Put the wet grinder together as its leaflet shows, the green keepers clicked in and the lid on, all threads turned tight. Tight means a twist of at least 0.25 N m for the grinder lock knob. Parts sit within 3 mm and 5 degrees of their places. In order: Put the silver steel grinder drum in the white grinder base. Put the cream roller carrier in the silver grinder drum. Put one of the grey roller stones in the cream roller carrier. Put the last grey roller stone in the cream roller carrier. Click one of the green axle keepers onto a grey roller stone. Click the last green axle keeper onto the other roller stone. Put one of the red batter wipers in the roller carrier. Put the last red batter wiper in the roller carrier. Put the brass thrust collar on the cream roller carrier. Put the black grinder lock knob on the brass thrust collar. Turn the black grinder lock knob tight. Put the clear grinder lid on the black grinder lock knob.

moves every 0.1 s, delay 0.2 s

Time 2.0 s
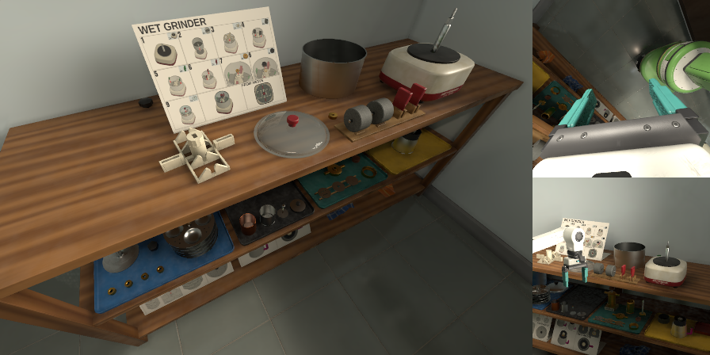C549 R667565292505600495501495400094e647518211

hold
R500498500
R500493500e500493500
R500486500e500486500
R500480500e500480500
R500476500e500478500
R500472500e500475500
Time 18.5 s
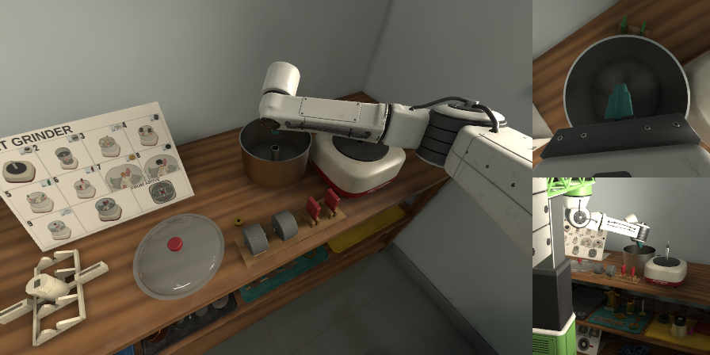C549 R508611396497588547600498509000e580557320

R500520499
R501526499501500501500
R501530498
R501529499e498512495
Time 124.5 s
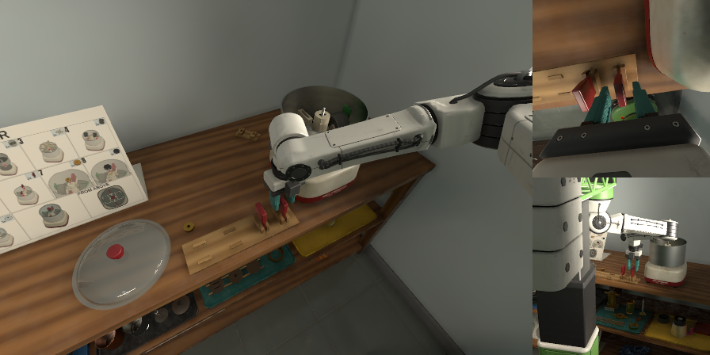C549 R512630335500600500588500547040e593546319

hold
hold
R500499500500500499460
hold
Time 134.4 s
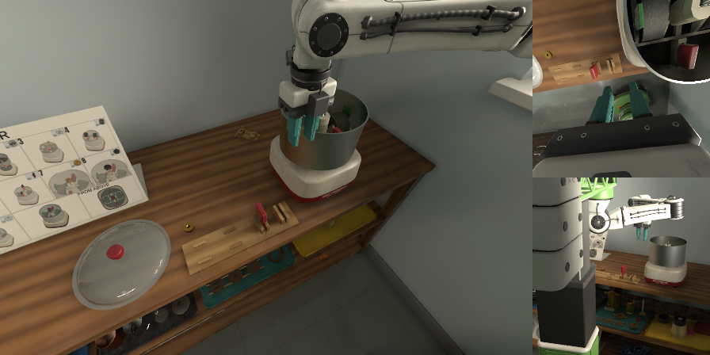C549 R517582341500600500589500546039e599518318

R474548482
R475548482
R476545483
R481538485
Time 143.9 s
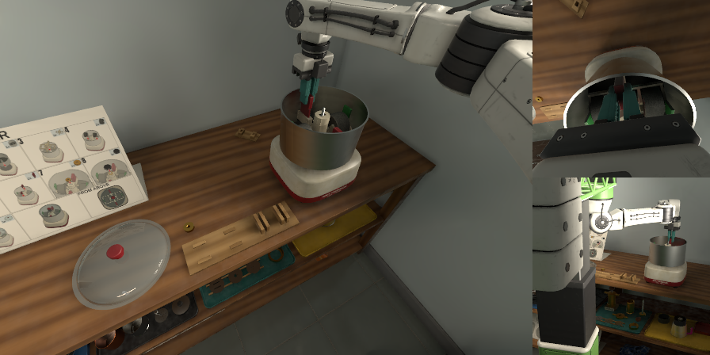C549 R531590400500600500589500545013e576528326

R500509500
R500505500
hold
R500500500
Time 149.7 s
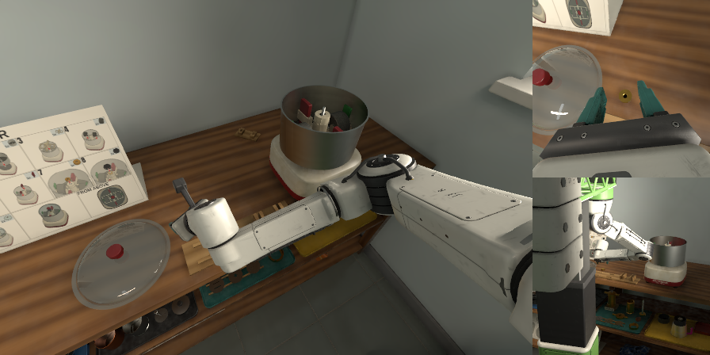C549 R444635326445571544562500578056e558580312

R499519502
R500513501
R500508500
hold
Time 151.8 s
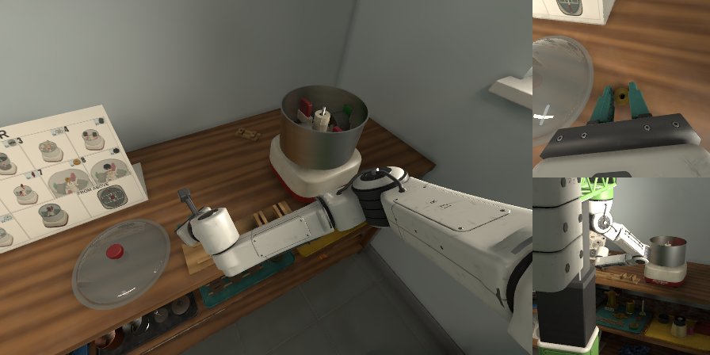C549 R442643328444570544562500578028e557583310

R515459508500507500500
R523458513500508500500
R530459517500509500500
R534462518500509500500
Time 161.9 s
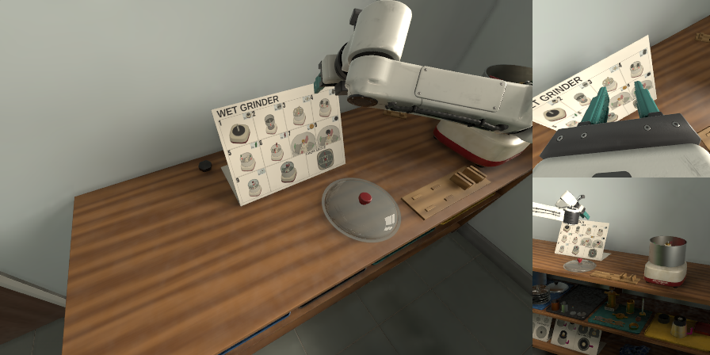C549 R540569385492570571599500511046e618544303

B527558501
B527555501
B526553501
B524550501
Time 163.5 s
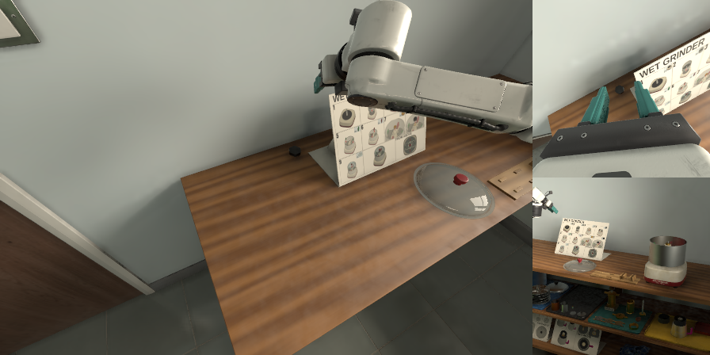C549 R540569385492570571599500511046e618544303

hold
hold
hold
hold
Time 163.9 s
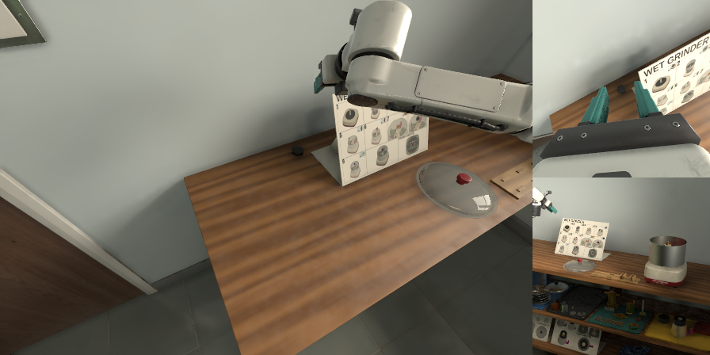C549 R540569385492570571599500511046e618544303

R497500506499502500500
R494500514499505500500
R489500526498509500500
R486500536496513500500
R484504539496515500500
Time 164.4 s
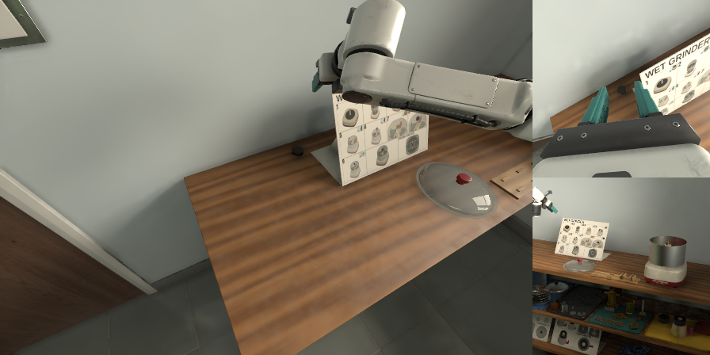C549 R538569389496571570600500506046e612543309

R485510537496516500524
R489523527496516501500
R493535517496516502500
R498546508496517502500
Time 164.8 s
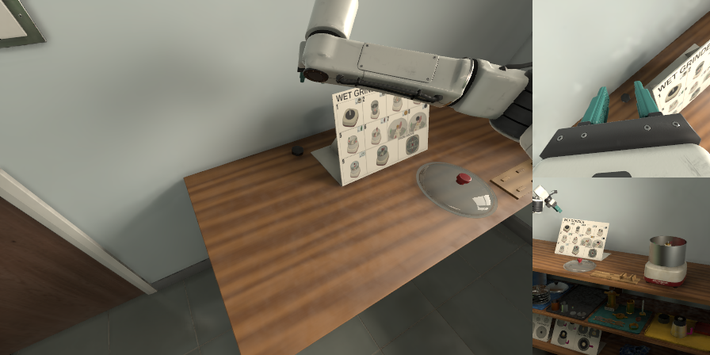C549 R532572405510576565599500484046e594542320

R501551503496517502500
R501555500496516502500e478524501
R502555499496516502500e477523500
R501554499496516502500e474523500
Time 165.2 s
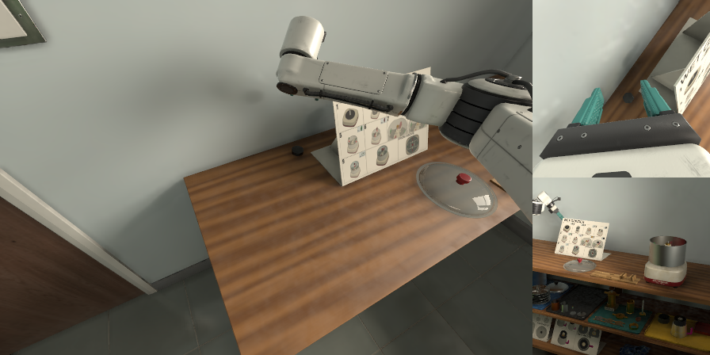C549 R531592408522580556592501461070e583552321

R500554499496516502500e471523499
R500552499496516502500e470521498
R500549499496515502500e468517498
R501540499497512502500
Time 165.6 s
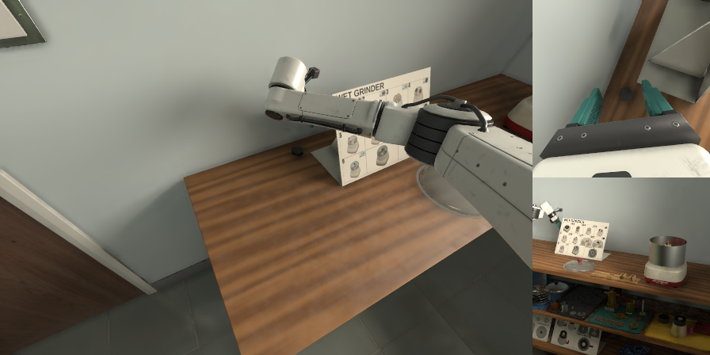C549 R531615408532584544580501441070e571561321

R500529499498509502500
R500516499499505501500
R500507499500502500500
R500501500
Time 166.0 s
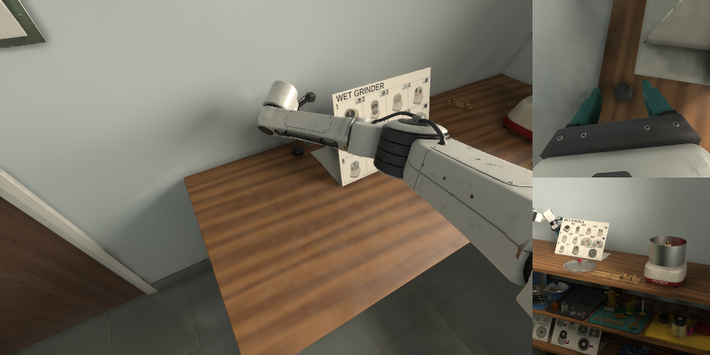C549 R532631407536587535570500428070e562565320

hold
hold
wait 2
R500503500
R500509501
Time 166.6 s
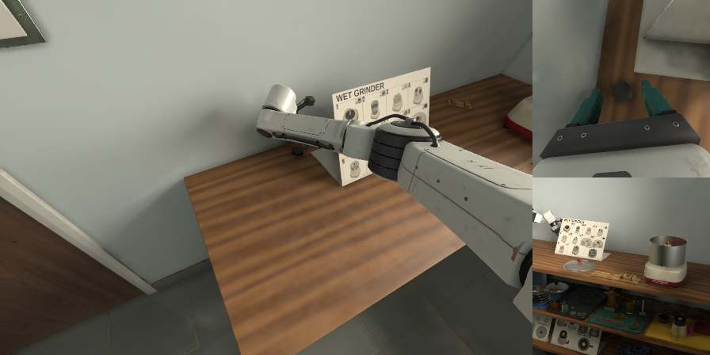C549 R532632407536586535569500428070e561565320

R500517501
R500522501
R499523500
R499521500
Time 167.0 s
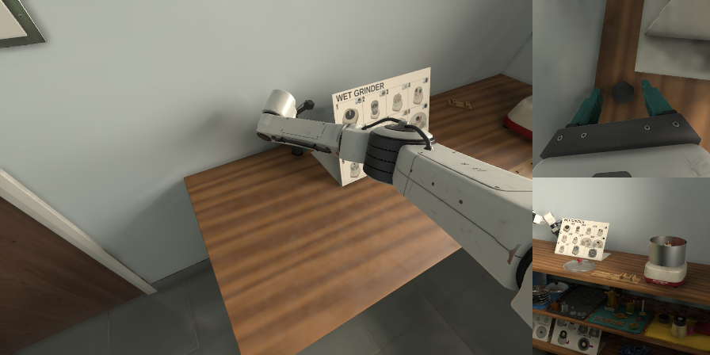C549 R532638408536586535569500428070e558568319

R500514500
R500509500
R500504500
hold
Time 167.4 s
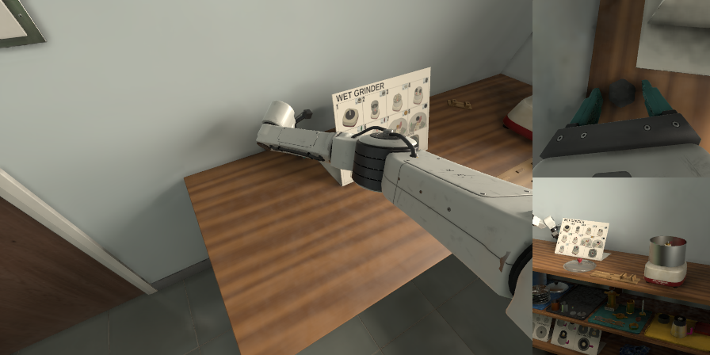C549 R531645408536586535569500428070e553570318

hold
R500499500500500500460
R500499500500500500460
R500499500500500500460
hold
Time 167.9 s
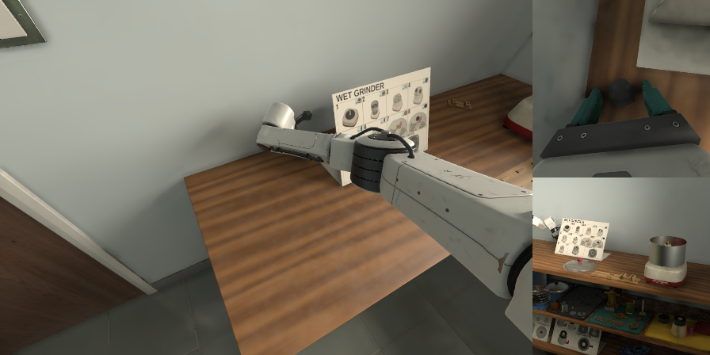C549 R531645408536586535569500428070e553570318

R500500499500500500460
R500500499500500500460
R500500500500500500460
R500500500500500500490
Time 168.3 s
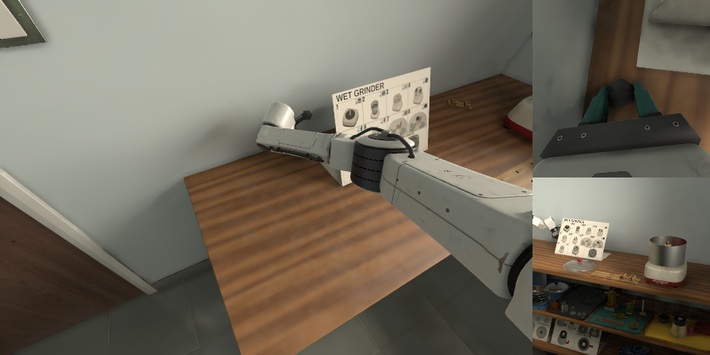C549 R531645408536586535569500428045e553570318

R500500500500500500490
R500500500500500500490
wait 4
R500494500
R500485500
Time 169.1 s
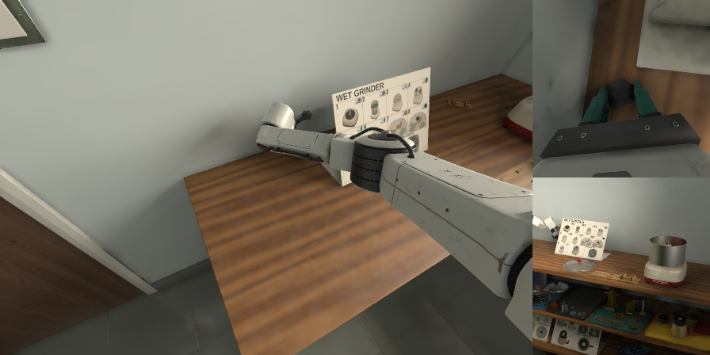C549 R531645408536586535569500428044e553570318

R501471500
R500461500e521483507
R501454500
R501453500
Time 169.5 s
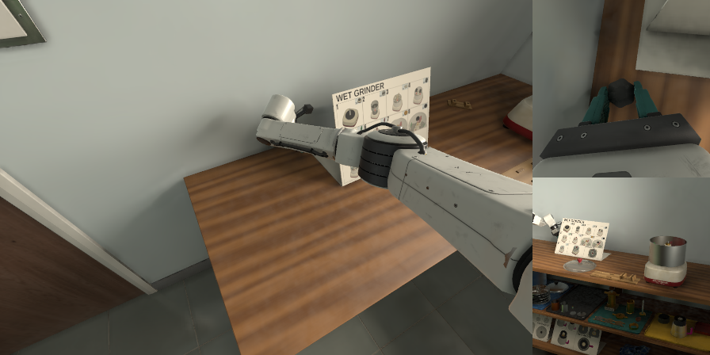C549 R531635408536586535569500428044e559567320

R500452500
R500451500
R501452500
R500452500
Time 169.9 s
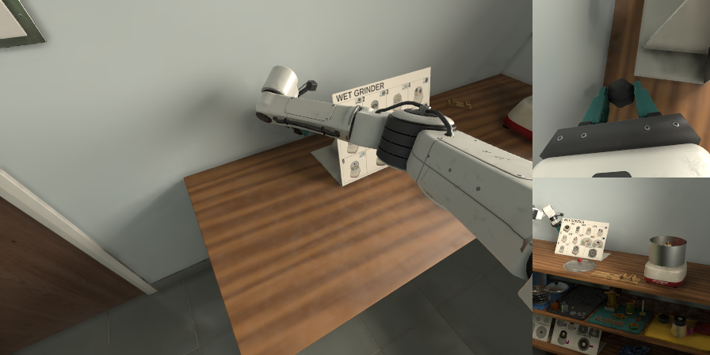C549 R531615408536586535569500428044e566559322

R500452500e506475507
R500452500
R501452500
R500453500
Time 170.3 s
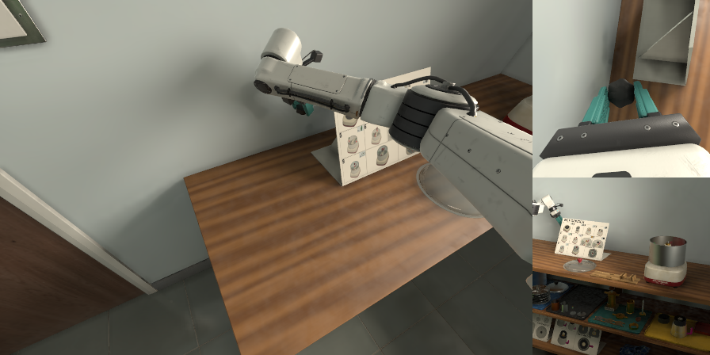C549 R531594408536586535569500428044e569549325

R500454500
R499456500
R500467500
R500479500
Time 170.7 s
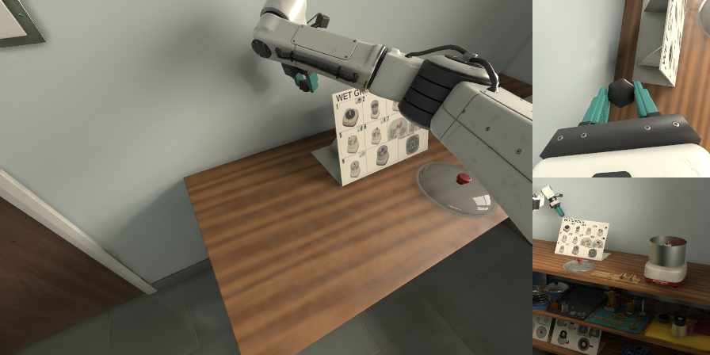C549 R531575408536586535569500428044e569540327

R500490500
hold
hold
hold
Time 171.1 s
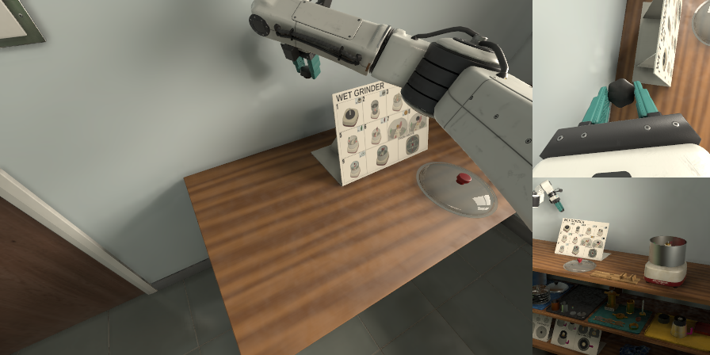C549 R531570408536586535569500428044e568537327

B499499500
B498496500
B497492500
B495489500
B494486500
B492482500
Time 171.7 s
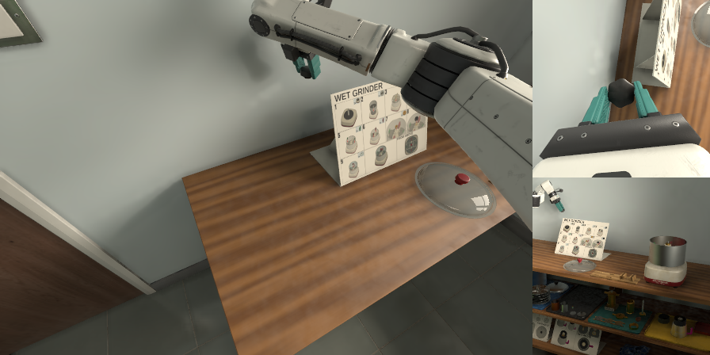C549 R531570408536586535569500428044e569537327

B491479500
B490476500
B488473500
B487471500
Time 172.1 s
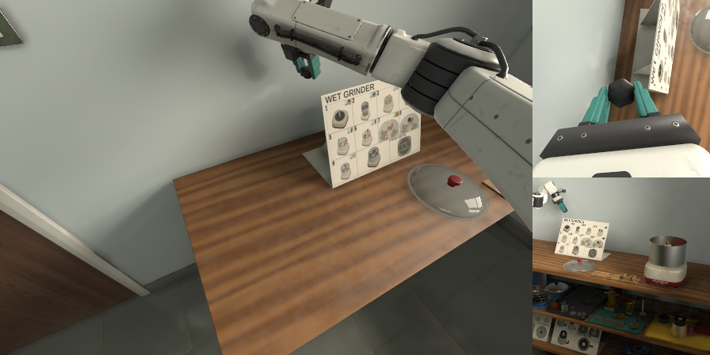C549 R531570408536586535569500428044e570537328

B486468500
B484465500
B483463500
B483461500
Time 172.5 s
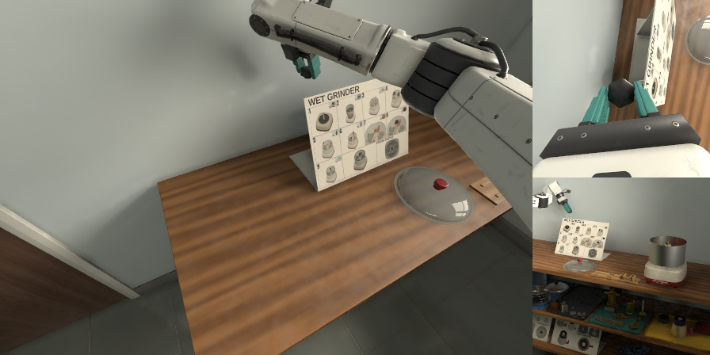C549 R531570408536586535569500428044e571537328

B482459500
B481457500
B480455500
B479454500
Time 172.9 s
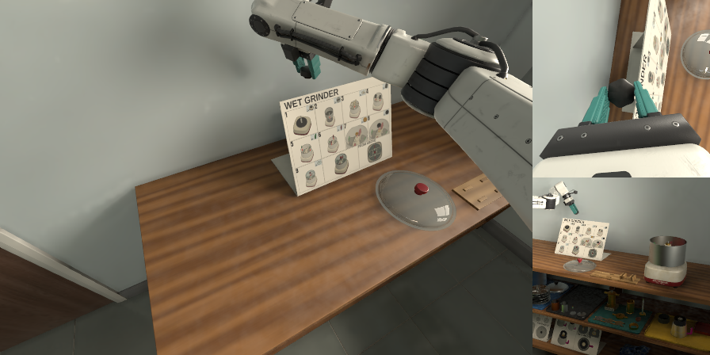C549 R531570408536586535569500428044e571537328

B479453500
B479451500
B478450500
R501499500 B477450500
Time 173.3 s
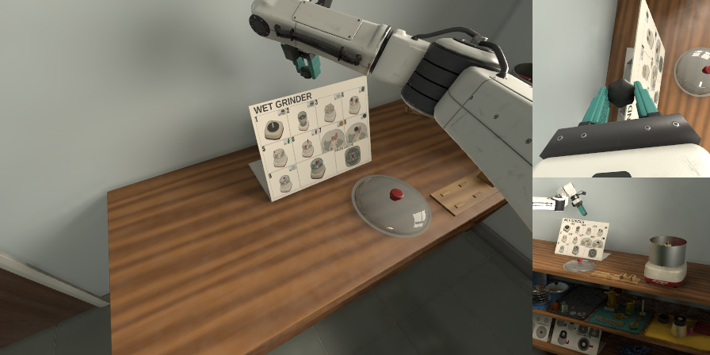C549 R531570408536586535569500428044e571537328

B477450500
B478450500
B478450499
B478450499
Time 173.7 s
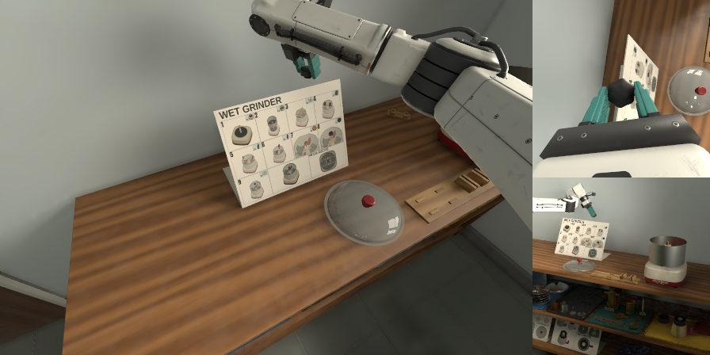C549 R531570408536586535569500428044e571537328

B478450500
B478451500
B479452500
B479453500
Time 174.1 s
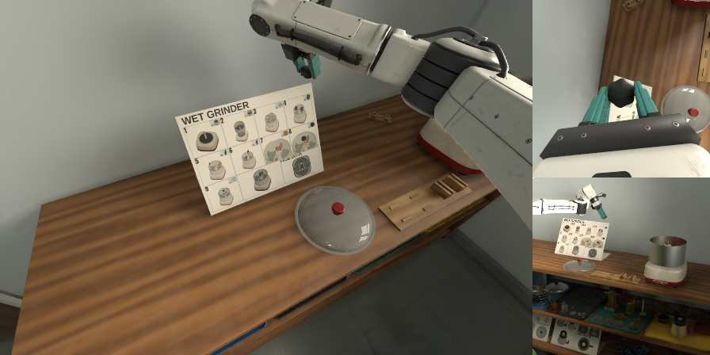C549 R531570408536586535569500428044e571537328

B480454500
B480456500
B481458500
B482460500
